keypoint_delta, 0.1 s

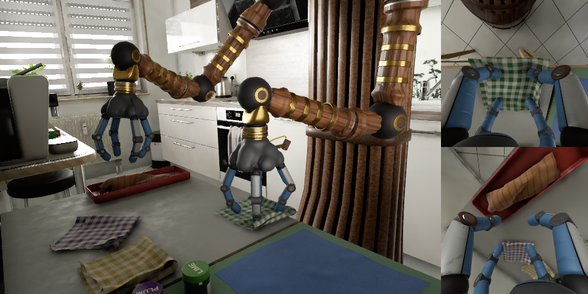R -298 199 872, -11 99 -8, 67 1 -74, 84, tips 0 -52 179, 51 0 179, 0 52 179, -52 0 179. L 78 320 714, 0 100 0, 99 0 -15, 84, tips 0 52 179, 51 0 179, 0 -52 179, -52 0 179. Base. Camera 1100, -1 22 98, 100 5 0

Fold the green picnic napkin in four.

Rt500500500i500500500m500501500r499500500 L504503503506499498497500499t500501500i502502501m500499500r498501500 B500500500
